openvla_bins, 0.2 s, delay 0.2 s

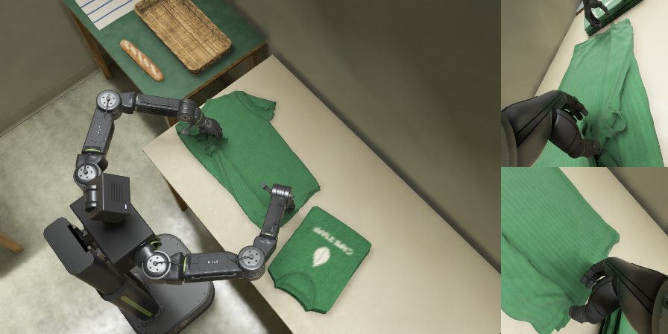R 109 170 2055, -35 65 68, 68 -33 65, 40, tips 13 13 104, 18 66 105, 4 66 105, -11 66 102, -23 67 92. L -172 -128 2177, -8 38 92, -98 -18 -1, 43, tips 13 -12 104, 17 -67 105, 3 -68 105, -10 -68 102, -23 -70 92. Base. Camera 2030, -4 -40 -92

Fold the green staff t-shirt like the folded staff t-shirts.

128 128 128 128 128 128 127 128 128 128 128 128 128 128 128 128 128 128 128 128 128 128 126 137 129 127 144 150 138 128 128 128 128 128 128 128 128 128 128 128 128 128 128 128 128 128 128
